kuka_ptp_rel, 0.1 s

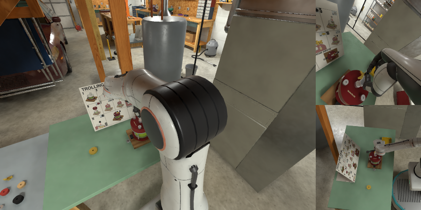R joints 2 2 115 -67 77 81, 530 -157 181, 0 -6 -100, 10 -99 6, 0, tips 24 50 155, 26 80 157, 9 62 95, -14 59 85, -30 58 77. Torso joints 444. Base. Camera 11 109 722, 64 -43 -63, -56 -83 0

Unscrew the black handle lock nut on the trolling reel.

PTP_REL {A1 1.93, A2 -2.92, A3 2.93, A4 2.85, A5 -8.29, A6 -5.66}
GRIP(0.0)
SET_thumb({thumb_x 0.6, thumb_y 1.1, thumb_z -0.9})
